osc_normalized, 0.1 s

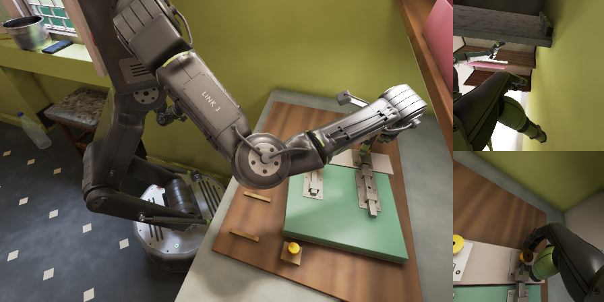R 513 -421 873, -2 -1 -100, 85 52 -2, 33, tips 14 23 124, 24 71 125, 6 71 125, -10 40 63, -21 39 59. L 227 188 798, 62 28 73, -45 89 3, 96, tips 15 12 123, 21 -106 124, 4 -106 125, -13 -107 122, -28 -104 102. Base. Camera -3 -711 1344, 25 65 -72, 92 -38 -3

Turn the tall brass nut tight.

[0.004, -0.002, -0.003, -0.009, 0.005, 0.311, 0.29, 0.000, 0.000, 0.000, 0.000, 0.000, 0.000, 0.000, 0.000, 0.000, 0.000, 0.000, 0.006, 0.000, 0.000, 0.000, 0.000, 0.000, 0.000, 0.000, 0.000, 0.000, -1.00, 0.000, 0.000, 0.000, 0.000, 0.000, 0.000, 0.000, 0.000, 0.000, 0.000, 0.000, 0.000, 0.000, 0.000, 0.000, 0.000, 0.000, 0.000]
